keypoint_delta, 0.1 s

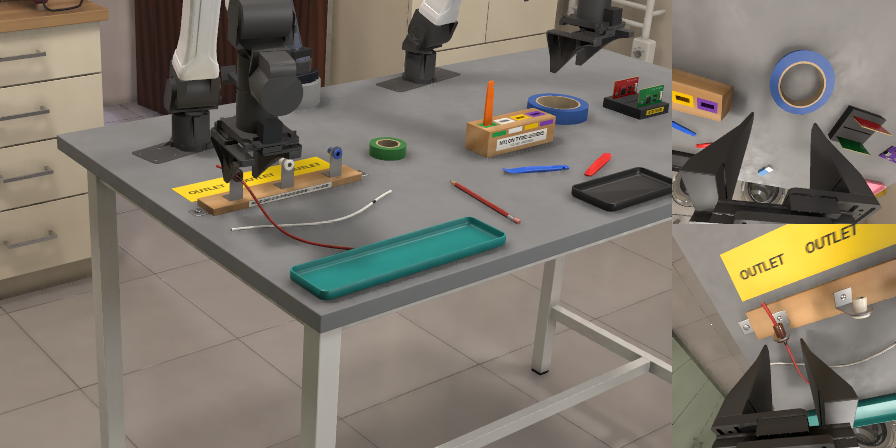R -111 584 1487, -3 100 7, 87 -1 50, 42. L 438 533 1961, 2 100 -1, 72 -1 70, 75. Camera 644, 2 40 91, 100 -4 0

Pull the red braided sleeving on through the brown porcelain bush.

R499500501500500500500500500 L500500500
